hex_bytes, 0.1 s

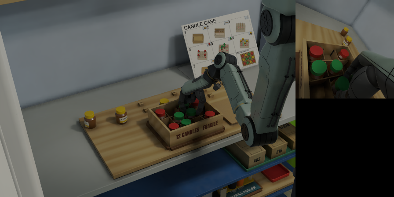R 140 942 1373, -1 100 -1, -95 0 32, 20, tips 20 29 149, 20 84 150, 8 54 76, -13 51 68. Base. Camera 1860, -2 54 84, 100 5 0

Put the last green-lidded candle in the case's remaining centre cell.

800800800800800800CAE7FE7E18017FE822801800800800800800800800800800
